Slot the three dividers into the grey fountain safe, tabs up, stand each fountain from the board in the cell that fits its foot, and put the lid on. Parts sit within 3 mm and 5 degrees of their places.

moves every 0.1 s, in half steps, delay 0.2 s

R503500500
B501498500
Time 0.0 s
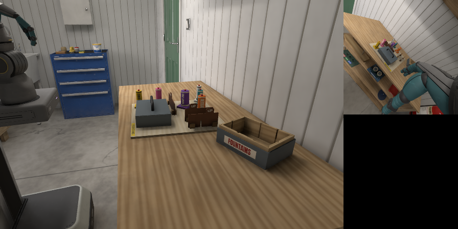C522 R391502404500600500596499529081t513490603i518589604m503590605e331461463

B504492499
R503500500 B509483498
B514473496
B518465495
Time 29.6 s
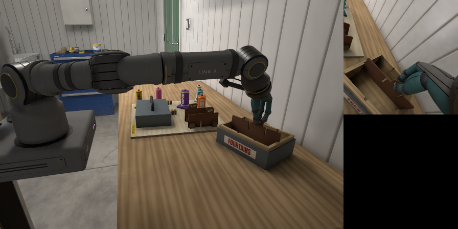C522 R566561394501600503581497559000t513534605i518545605m504545605e468517366

R500522500
R500514500
hold
hold
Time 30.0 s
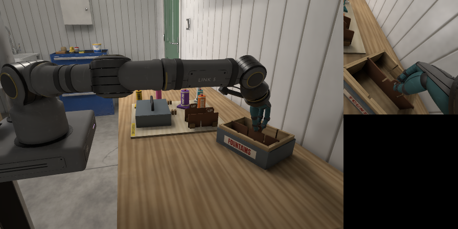C522 R566566394501600503581497559000t513534605i518545605m504545605e468519365

Ri499495498m500497499
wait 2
Rt500504498i500497499m500498499
Rt500499500i501500500m500500499
Ri500501500m500501500
Rt500499500i500502500m500502500
Rt500498500i500502500m500503500
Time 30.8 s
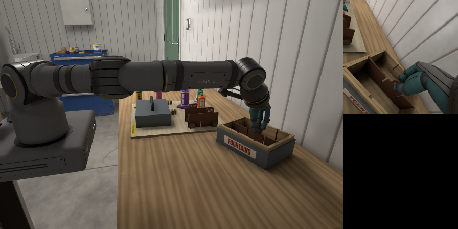C522 R566567394501600503581497559000t513533605i518546605m503545605e468520365

Rt500497500i500503500m500503500
Rt500492500i500508500m500508500
Ri500506500
hold
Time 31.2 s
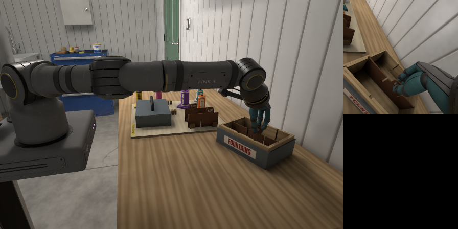C522 R566567394501600503581497559006t513530605i518549605m503549605e468520365

hold
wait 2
R500490500
R500476500
R499460501500504500500
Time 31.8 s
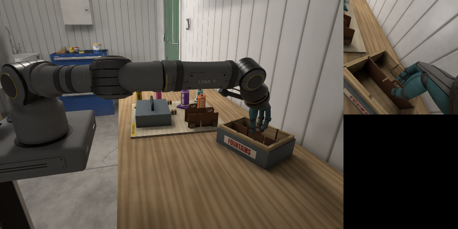C522 R566567394501600503581497559018t513524605i518554605m503555605e468520365

R493448507501512501500e490472487
R485450521504532501500e480454469
R472462540509558503500e468432461
R460482556511580503500
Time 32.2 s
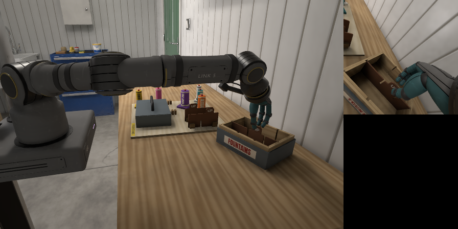C522 R565562394501600503582497558018t513524605i518554605m503555605e468517365

R451494564516592501500
R447500569517598500500
R447500569518600498500e471394567
R447498569518602495500e480414584
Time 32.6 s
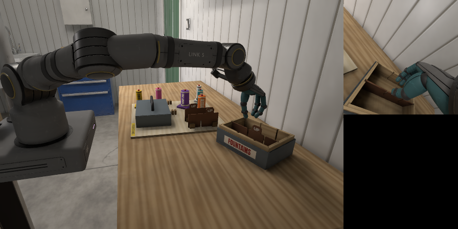C522 R560557402502600507597496525018t513524605i518554605m503555605e462504361

R449496567518602493500e487440588
R447494569515602490500e496462593
R447494572514602488500
R447494574513602487500
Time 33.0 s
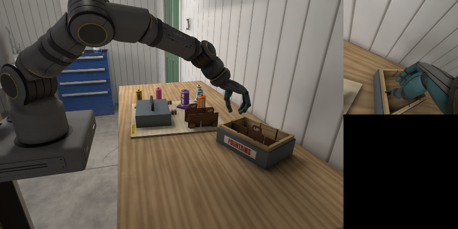C522 R552558413509599514595495470018t513524605i518554605m503555605e459489372

R447496574511604486500
R449498573508600486500
R449498570505596486500
R456498563503582489500
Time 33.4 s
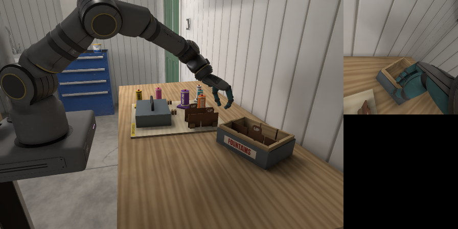C522 R545557424523596512565494424018t513524605i518554605m503555605e459487387

R463500550501566490500e514554578
R474502533500544494500
R486502517
hold
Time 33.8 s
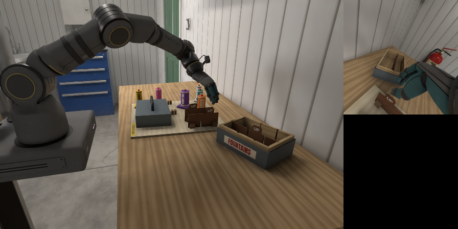C522 R538556434534594501522493403018t513524605i518554605m503555605e462495403

hold
hold
hold
R500516497
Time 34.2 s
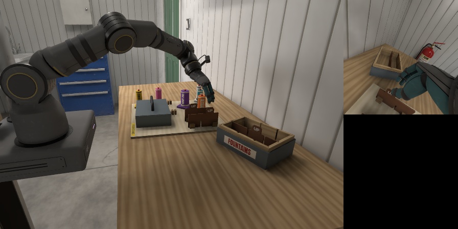C522 R536557436535594497512493401018t513524605i518554605m503555605e463498407

R500532497
R500546497501500501500
R500548497
R499544499
R499538499
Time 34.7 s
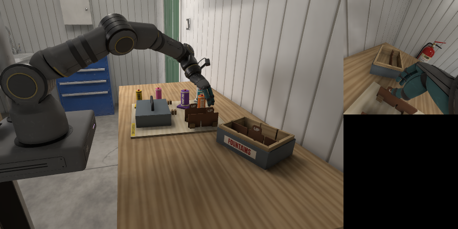C522 R536560436535594497512493401018t513524605i518554605m503555605e463499407

R499526499
hold
hold
hold
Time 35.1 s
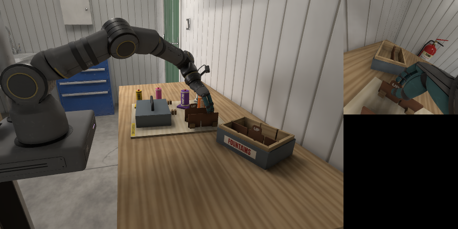C522 R536567436534594498512493401018t513524605i518554605m503555605e464502407

hold
Rt500507500i500495500m500495500
hold
Rt500507500i500495500m500495500
Rt500507500i500495500m500495500
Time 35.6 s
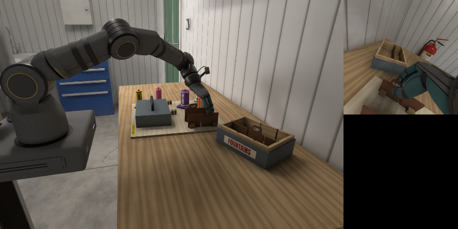C522 R536568436534594498512493401013t513527605i518552605m503553605e464502407

Rt500506500i500495500m500495500
Rt500505499i500494500m500495500
R501490499t500502499i500497500m500494500
R501474499t500506498i499497498m500499499
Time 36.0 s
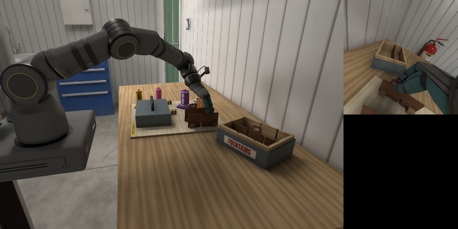C522 R536568436534594498512493401001t513533605i518547606m503547606e464502407

R501454499t501511496i499495497m500499498
R499434499
R506416491500498500500t501510497e488468486
R518402479500492500500t501508498m500497499e488464478
